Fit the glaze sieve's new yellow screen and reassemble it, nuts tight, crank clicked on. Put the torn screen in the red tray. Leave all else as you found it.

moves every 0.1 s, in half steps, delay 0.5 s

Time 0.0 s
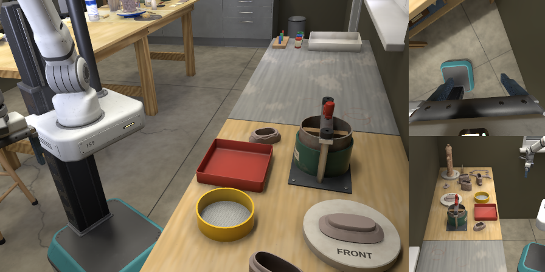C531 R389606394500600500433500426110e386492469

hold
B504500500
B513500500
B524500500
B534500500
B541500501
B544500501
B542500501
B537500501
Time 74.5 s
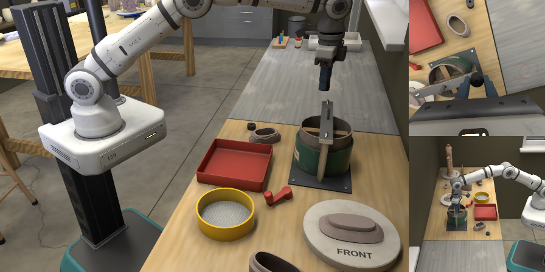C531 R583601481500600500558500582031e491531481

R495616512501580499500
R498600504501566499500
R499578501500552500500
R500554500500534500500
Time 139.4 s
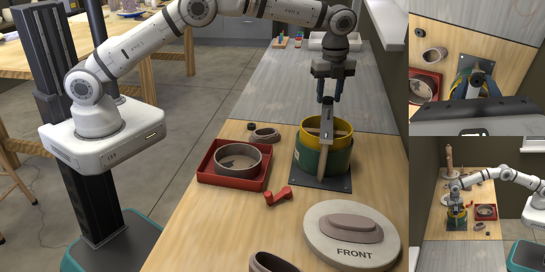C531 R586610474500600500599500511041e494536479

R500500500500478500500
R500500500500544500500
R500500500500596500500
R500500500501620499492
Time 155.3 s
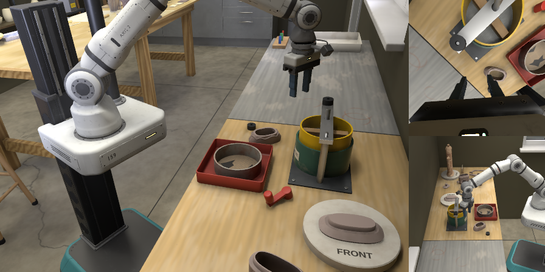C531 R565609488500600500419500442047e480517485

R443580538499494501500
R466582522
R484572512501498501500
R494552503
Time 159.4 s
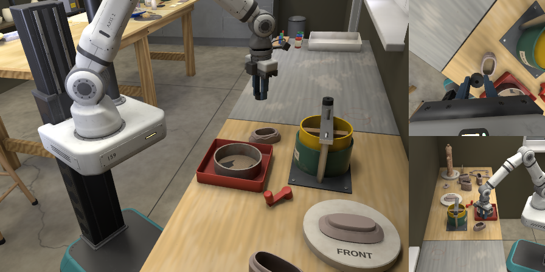C531 R540613495500600500555500416030e462502488

R553480380500400500500
R552480384499404501500
R550482391499408499500
R542484409499422499500
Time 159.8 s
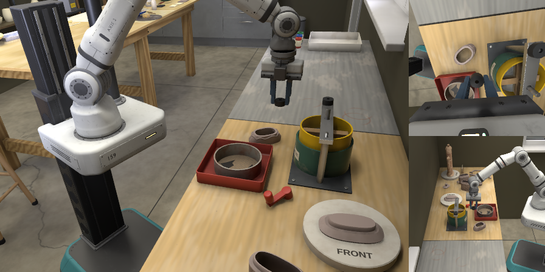C531 R551608470500600500596500474030e469507477

R532490428499436499500
R521506454499448499500
R511522474500460500500
R505524490500476500500
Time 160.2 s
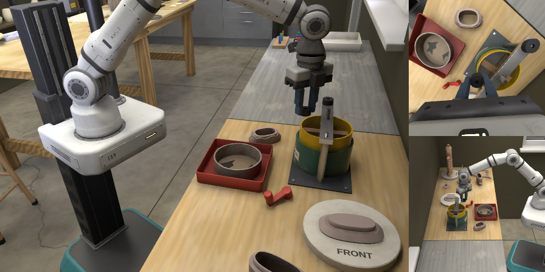C531 R562604445499600500590500543030e477516466

R501518499500488500500
R500508503
hold
hold
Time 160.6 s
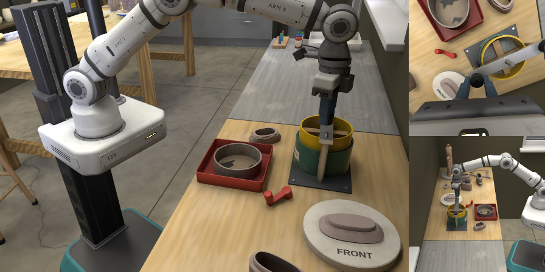C531 R570602429500600500560500580030e483525458

hold
hold
hold
hold
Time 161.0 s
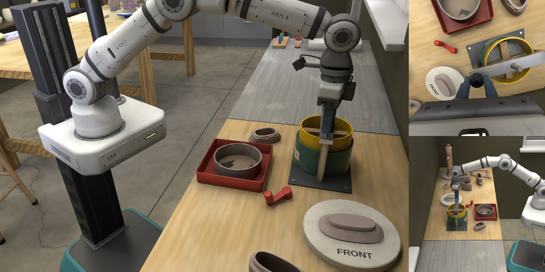C531 R570606427500600500550500587030e484527457

R499500499
hold
R497504500
R497508500
R497510500
R500512500
R500512500
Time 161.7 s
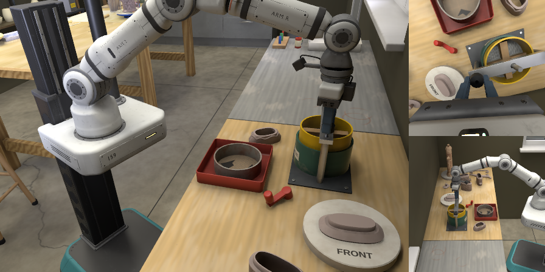C531 R570606427500600500550500587030e484527457

R500510500
R500506500
R500498500
hold
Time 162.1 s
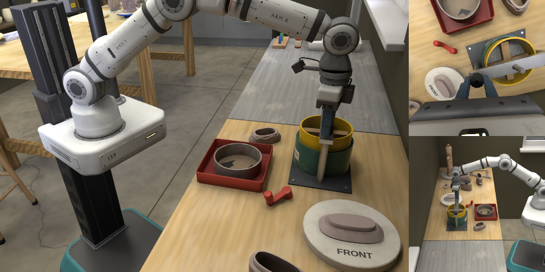C531 R570608427500600500550500587030e484527457

hold
hold
hold
hold
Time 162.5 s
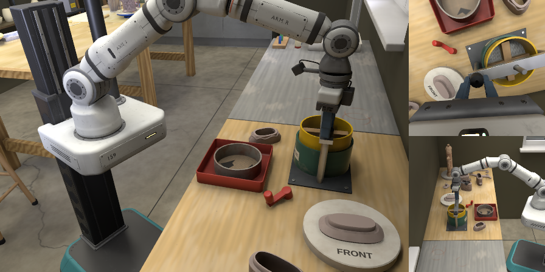C531 R570609427500600500550500587030e485528457

R500500500499548499500
R500500500499598499500
R500500500500622500500
R499500499499622499500
R499500499499622499500
R499500499500622500500
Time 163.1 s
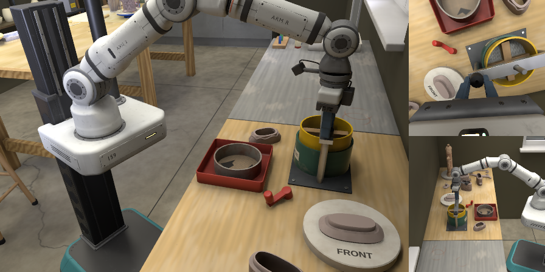C531 R570609427500600500552500585030e484528457

R499500499501624499500
R499500499500624497500
R499500499500624497500
R499500499500622497500
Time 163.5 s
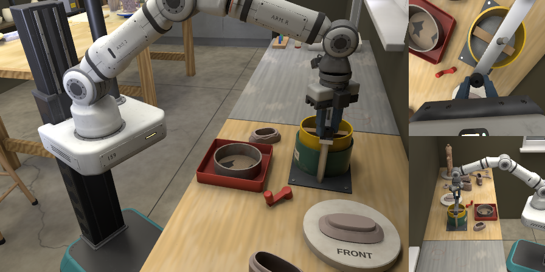C531 R570609428500600500599500516030e484528457

R497500500500622497500
R497500500501624499500
R497500500500624500500
R497500500500624500500
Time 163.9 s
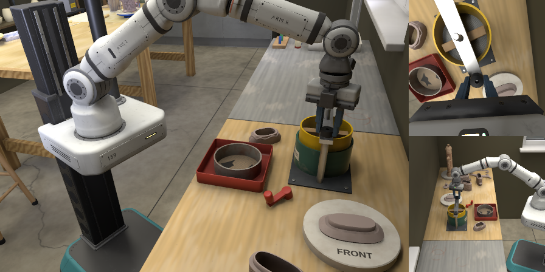C531 R570609427500600500575500434030e484528457

R497500500501624499500
R497500500501622499500
R497500500501622499500
R499500501501624499500
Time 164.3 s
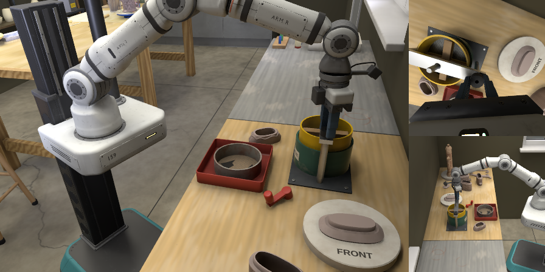C531 R570609427500600500496500400030e484528457

R499500501500624497500
R499500501500622497500
R499500501500622497500
R499500501500624497500
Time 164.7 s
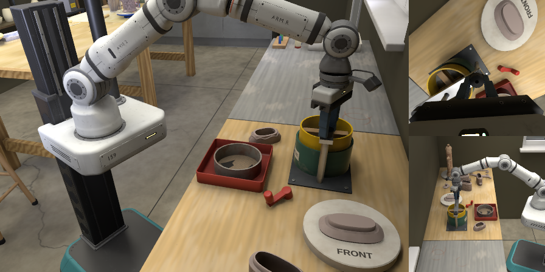C531 R570609427500600500420500439030e484528457

R499500501500624497500
R499500501500622497500
R500500500500622497500
R500500500500616497500
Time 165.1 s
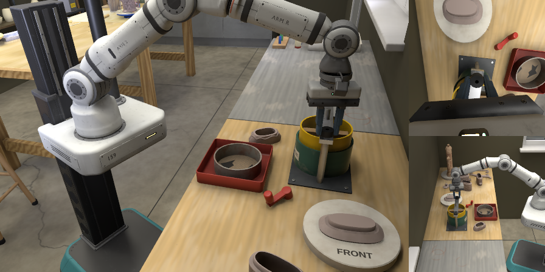C531 R570609427499600499403500523030e485528457

R500500500499574499500
R500500500499530499500
hold
hold
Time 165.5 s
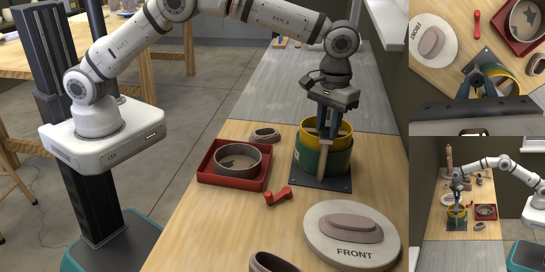C531 R570610427499600500456500590030e485528457

R500500500499450499511
R500500500499402499500
R500500500499378499500
R500500500499376499500
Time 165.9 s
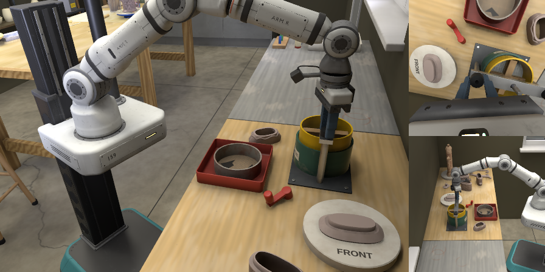C531 R570610427499600500500500600030e485528457

R500498500500376500500
R500498500500378500500
R500498500500378500500
R499498501499378501500
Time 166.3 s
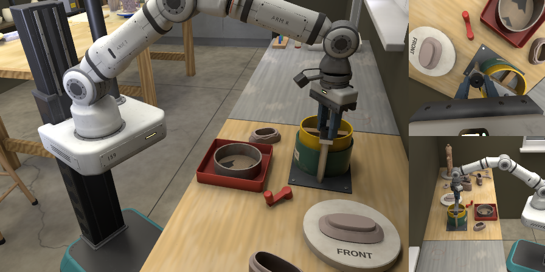C531 R570610427500600500457500590037e485528457

R500500500499376501500
R500500500500376500500
R500500500500378500500
R499498501500378500500
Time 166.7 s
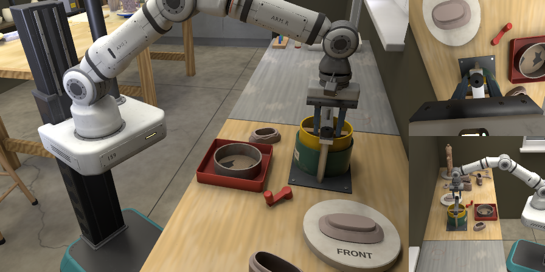C531 R570610427500600500403500523041e484528457

R499500501499376501500
R500500500499376501500
R500500500500378500500
R500498500500378500500
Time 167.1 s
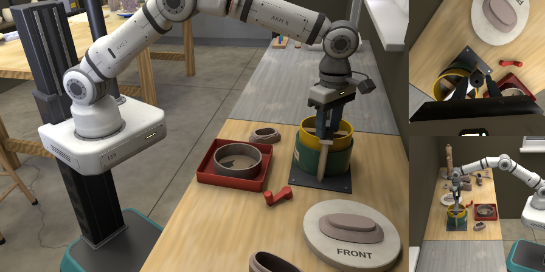C531 R570610427500600500421500439041e484528457

R499498499500378500500
R500500500499376501500
R500500500499376501500
R500500500500378500500
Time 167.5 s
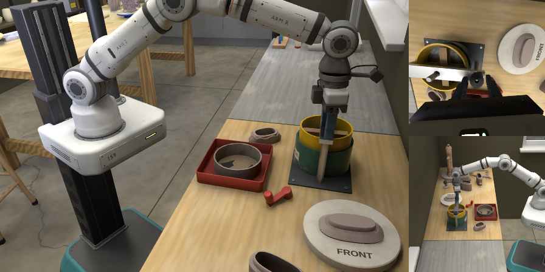C531 R570610427500600500497500400041e484528457

R500500500500378500500
R500500500500376500500
R499500501500376500500
R499498501500378500500
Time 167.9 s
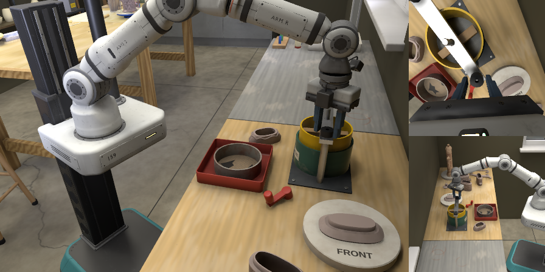C531 R570610427500600500575500434041e484528457

R500498500499378499500
R500500500499386499483
R500500500500426500500
R500498500500478500500
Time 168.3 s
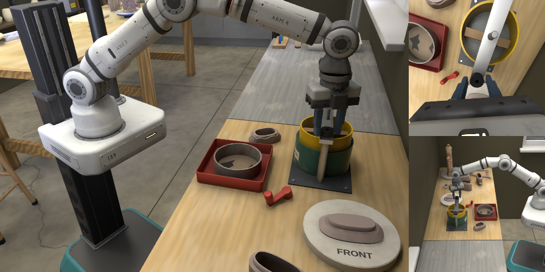C531 R570610427500600500599500517041e485528457

R500498500500544500500
R500498500500594500500
R500500500500620500492
R499500499500624500500
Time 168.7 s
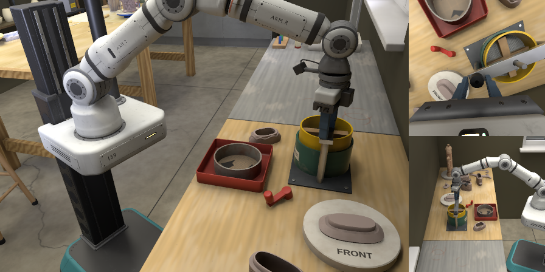C531 R570610427500600500554500584035e484527457

R499500499500624500500
R499500499501622499500
R499500499501622499500
R499500499501624499500
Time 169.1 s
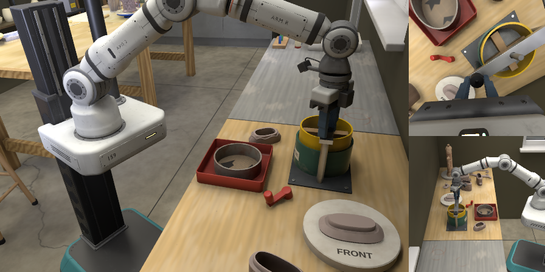C531 R570610428500600500582500557031e484528457

R499500499500624500500
R499500499500624500500
R497500500500622500500
R497500500500622500500
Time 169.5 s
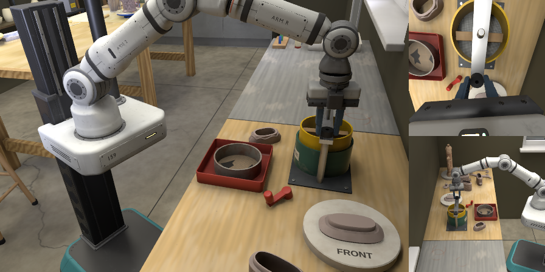C531 R570610428500600500596500472031e484528457

R497500500500624500500
R497500500499624499500
R497500500499624499500
R497500500500622500500
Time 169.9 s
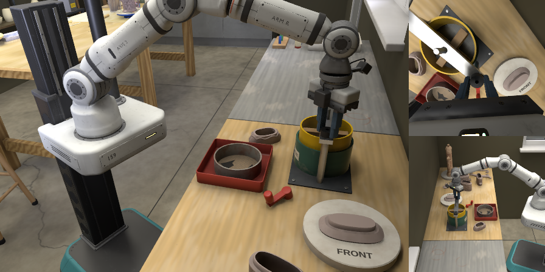C531 R570610427500600500539500408031e485528457

R497500500501622499500
R499500501501624499500
R499500501501624499500
R499500501501622499500
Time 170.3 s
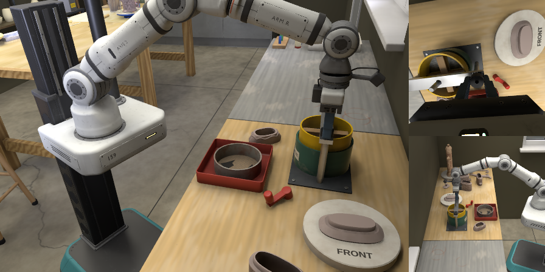C531 R570610427500600500453500411031e485528457

R499500501501622499500
R499500501501624499500
R499500501500624497500
R499500501500624497500
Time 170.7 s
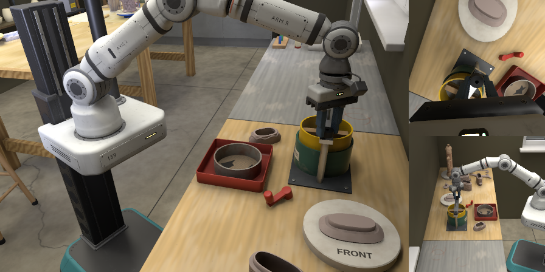C531 R570610427500600500402500480031e484528457

R500500500500622497500
R500500500500614500500
R500500500500574500500
R500500500499530499500
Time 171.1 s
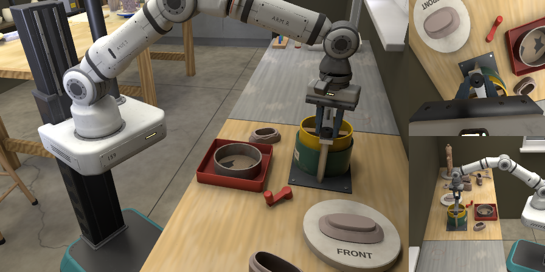C531 R570610427499600500423500563031e485528457

hold
hold
R500500500500450500510
R500500500500402500500
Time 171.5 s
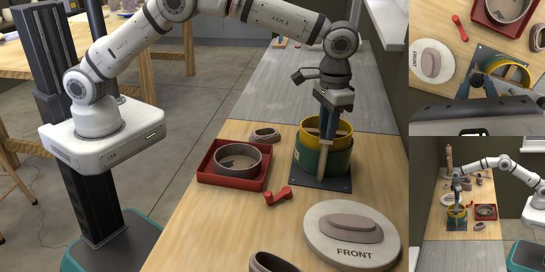C531 R570610427500600500494500600031e485528457

R500500500500378500500
R500500500500378500500
R500498500500378500500
R500498500500376500500
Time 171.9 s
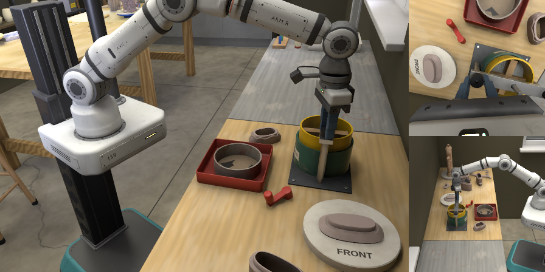C531 R570610427500600500497500600031e485528457

R500498500500376500500
R500500500500378500500
R499500501500378500500
R499500501499376501500
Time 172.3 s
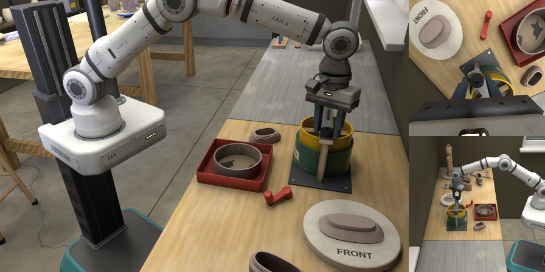C531 R570610427500600500422500563041e485528457

R500498500497376500500
R500500500500378500500
R500500500500378500500
R500500500500376500500
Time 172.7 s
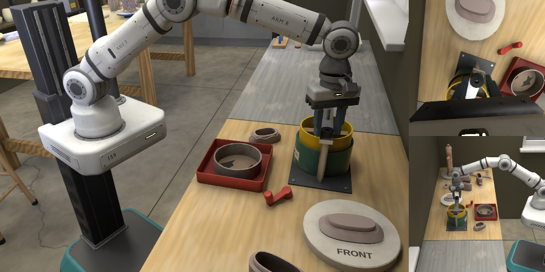C531 R570610427500600500402500480041e485528457

R500498500499376501500
R499498501499378501500
R500500500500378500500
R500500500500376500500
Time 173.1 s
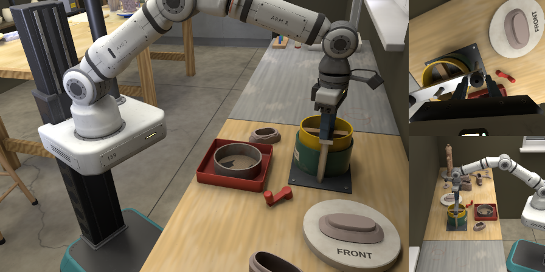C531 R570610427500600500454500411041e484528457

R499500499500376500500
R499500501499378501500
R500498500499378501500
R500498500500376500500
